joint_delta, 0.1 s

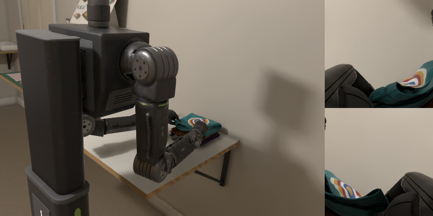R joints -1 0 -13 86 -42 5 47, 563 -69 849, 74 27 -61, 61 10 79, 0, tips 12 33 106, 13 49 107, 5 38 53, -8 36 47, -18 35 43. L joints -1 -2 -12 86 -46 5 49, 563 61 849, 74 -27 -61, -61 11 -78, 0, tips 13 -31 106, 14 -45 106, 5 -38 53, -9 -36 47, -18 -35 43. Torso joints 782. Base. Camera -430 -675 1385, 71 61 -35, 67 -74 7

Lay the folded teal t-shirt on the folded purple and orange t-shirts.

R501494502496498503496500t504534484i507467483m500500500r500500500l500500500 L500502502499501503501500t503467484i506529483m500500500r500500500l501501501 B500500500
